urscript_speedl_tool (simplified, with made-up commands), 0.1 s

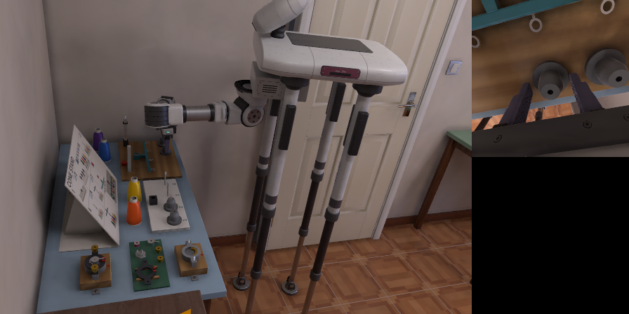R -230 953 1733, 1 100 0, -28 1 96, 56. Base. Camera 998, 5 49 87, 99 -11 0

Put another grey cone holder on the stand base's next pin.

speedl(in_tool([-0.004, -0.006, 0.013, 0.00, 0.00, 0.00]), a=5)
rq_move(125)
set_base([0.000, 0.000, 0.00])
